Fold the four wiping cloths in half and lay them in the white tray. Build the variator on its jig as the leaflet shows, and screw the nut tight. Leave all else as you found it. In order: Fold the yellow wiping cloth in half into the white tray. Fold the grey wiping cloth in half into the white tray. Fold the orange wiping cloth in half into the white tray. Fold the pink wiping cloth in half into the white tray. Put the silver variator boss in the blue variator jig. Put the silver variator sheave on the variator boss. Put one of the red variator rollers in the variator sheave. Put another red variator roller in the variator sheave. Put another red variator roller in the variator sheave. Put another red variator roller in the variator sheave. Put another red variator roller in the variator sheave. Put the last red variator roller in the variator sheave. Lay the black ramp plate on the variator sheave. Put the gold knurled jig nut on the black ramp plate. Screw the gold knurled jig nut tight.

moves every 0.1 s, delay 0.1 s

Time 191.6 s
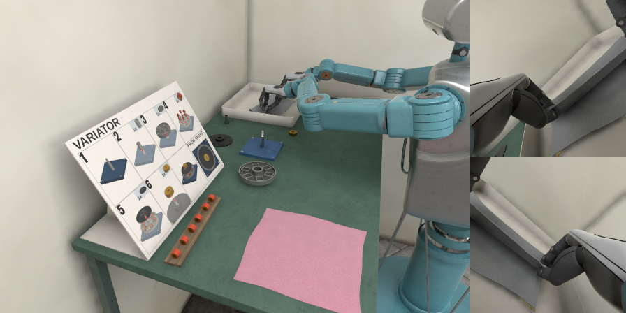C530 R557629620463590522423457546000t516532623i522545624m505546625e664602581 L531629577463590522577543454000t516466623i520454624m504457624e560594481

R510505494 L508505495
R508504495 L506504496
R506504497 L504503498
R503502498 L502501499
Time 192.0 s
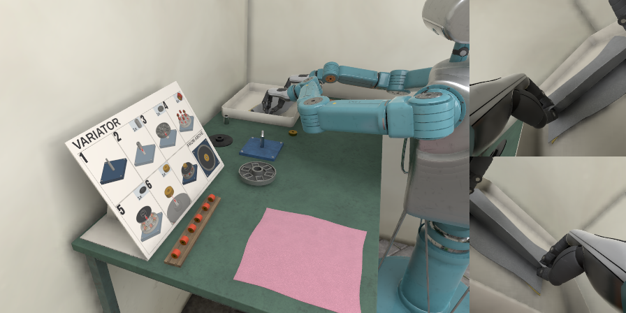C530 R561630617463590523423456546000t516532623i522545624m505546625e669604582 L534631575463590522577544454000t516466623i520454624m504457624e559595480

hold
R500500500
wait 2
Li500510496m500502499
Rt501509498i499499499m500501499 Lt501492498i501503498m500496500
Rt500501500i500512502m499512500 Lt500501500i501488502m500486501
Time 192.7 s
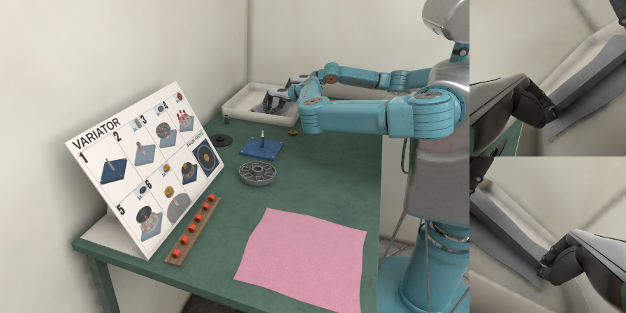C530 R561631617463590522423457546000t516532623i522545624m505546625e670605582 L534631575463590522577543454000t516466623i521454624m504456624e559596480

R500499500t499495501i500519502m500516501 Lt499506501i500482501m500479501
Rt499493501i500519501m500516500 Lt499509501i499479501
Rm500512500 Li500488500m500489501
Rm500506500 Lt500503501
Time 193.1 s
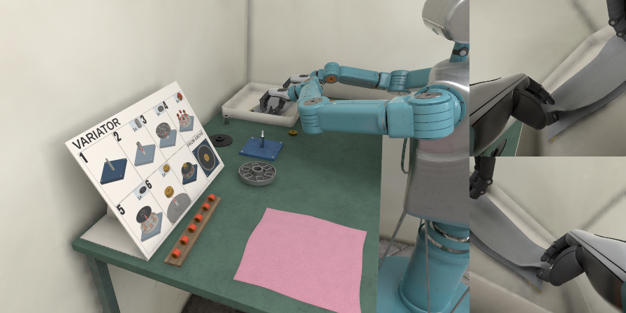C530 R561631617463590522423457546018t515529624i521563625m504562625e670605582 L534631575463590522577543454020t515471624i521435626m504437625e559596480

Ri500501500
Li500501500
hold
L500499500
hold
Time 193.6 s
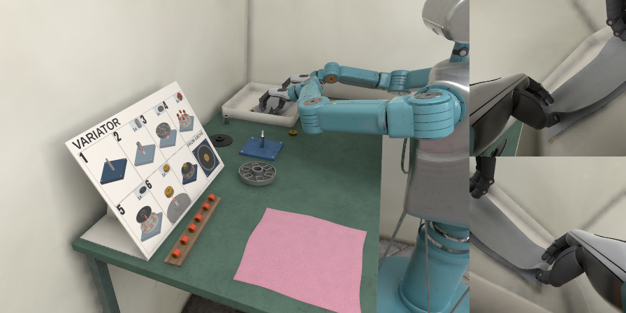C530 R561631617463590522423457546024t515527624i521566625m504566625e670605582 L534631575463590522577543454024t515473625i521434625m504434625e559596480

R500499500 L500499500
R501497500 L501498500
R503495499 L503496499
R505494498 L505494497500499499500
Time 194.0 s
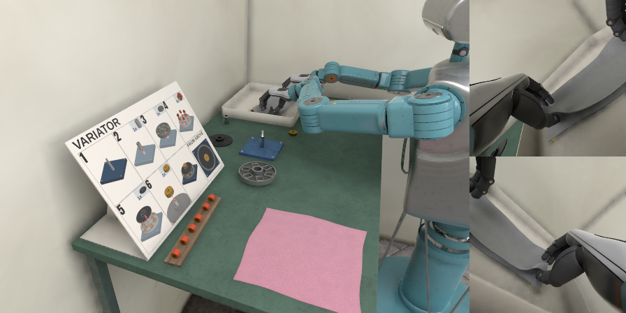C530 R562630617463590522422457546024t515527624i521566625m504566625e670604582 L535630575463590522577543454024t515473625i521434625m504434625e559595480

R506493497 L506492496
R507490496 L507490496500500500500
R507488496 L508488496
R506486497499500499500 L507487496499500499500
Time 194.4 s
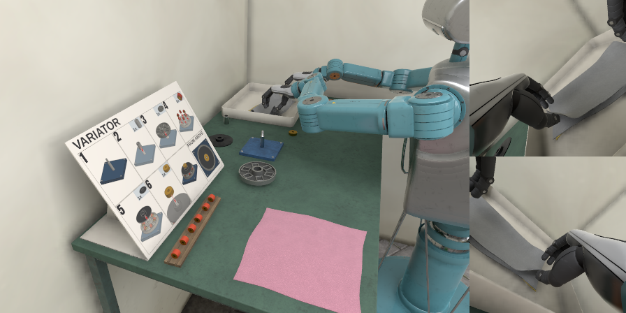C530 R564626615463590523423457546024t515527624i521566625m504566625e673604584 L537626573463590522578543454024t515473625i521434625m504434625e558594479

R506485497 L506486497
R505485496499500498500 L505485497499500498500
R505485497499500498500 L506485497499500498500
R505485497498500498500 L506485497499500497500
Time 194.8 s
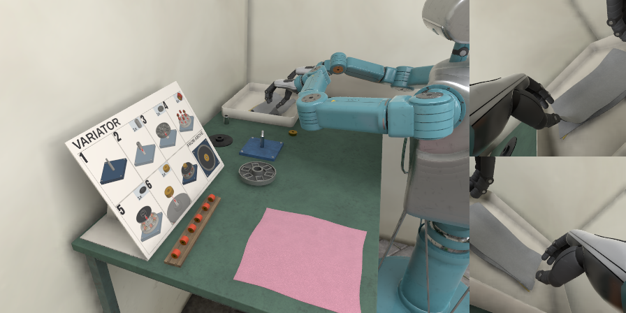C530 R567620614465591521422459547024t515527624i521566625m504566625e674601585 L540620572465591521579541454024t515473625i521434625m504434625e557592479

R506487497498500497500 L506486497498500497500
R505486497498500497500 L506487496498500497500e498489501
R505486497498500497500 L507486496498500497500
R506487497498500497500 L507487496498500497500
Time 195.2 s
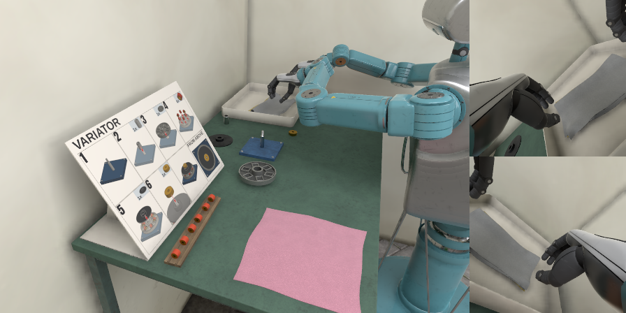C530 R569614613468593519420463548024t515527624i521566625m504566625e675598586 L543614570469593519580537453024t515473625i521434625m504434625e556589479

R506488496498500497500 L508487496498500497500
R506489496498500496500 L507489496498500497500
R505489497 L506490496498500497500
R504492498499500498500 L505493497
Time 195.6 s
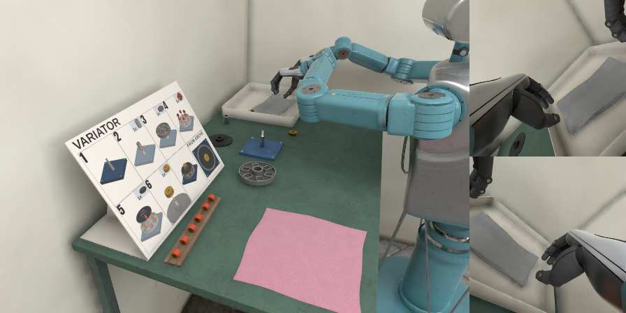C530 R572609611473595516419468549024t515527624i521566625m504566625e674594587 L546609568473595516582532452024t515473625i521434625m504434625e556585479

R503495499499500498500 L504495498499500498500
hold
hold
L500500500
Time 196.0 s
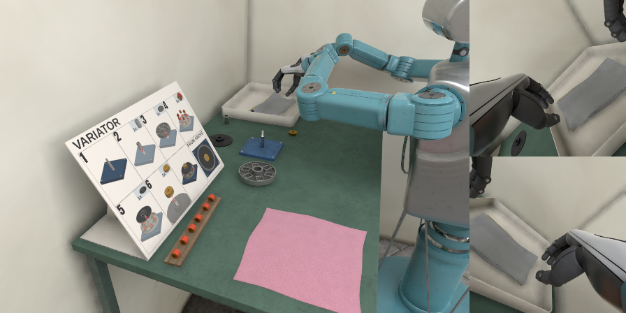C530 R573607610474595515418470549024t515527624i521566625m504566625e674593588 L547607567475596515582529451024t515473625i521434625m504434625e556584480

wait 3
B497499499
B489496497
B478492494
B467488491
